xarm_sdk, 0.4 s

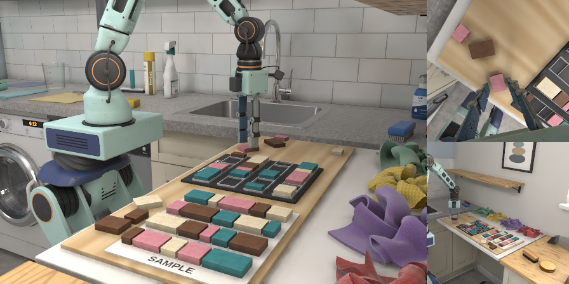R 405 127 46, 1 0 -100, 80 -60 0, 47. Base. Camera 827 -864 325, -45 85 -26, 88 47 0
arm.set_servo_cartesian([404.9, 127.3, 45.9, 179.8, -0.2, 53.1])
arm.set_gripper_position(290)
base.move(0.0, 0.0, 0.0)

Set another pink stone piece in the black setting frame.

arm.set_servo_cartesian([405.1, 127.1, 35.1, 179.8, -0.3, 53.1])
base.move(-0.1, 0.0, 0.0)
